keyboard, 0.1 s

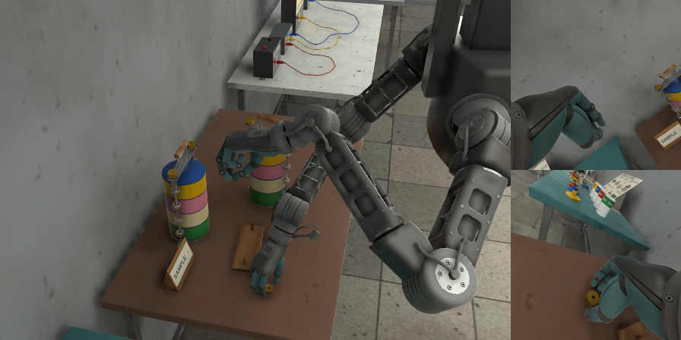R 26 1102 1008, 0 100 1, -69 1 -72, 40, tips 14 19 124, 24 74 125, 6 75 126, -10 41 66. L -58 658 913, -41 91 -2, 88 39 -26, 0, tips 15 -36 122, 25 -51 126, 5 -50 125, -10 -43 56. Base. Camera 1125, -1 58 81, 100 1 0

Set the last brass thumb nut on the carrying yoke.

R> f1 x1 L> thumb 2 -14 -8 index -2 8 -4 middle 0 7 -5
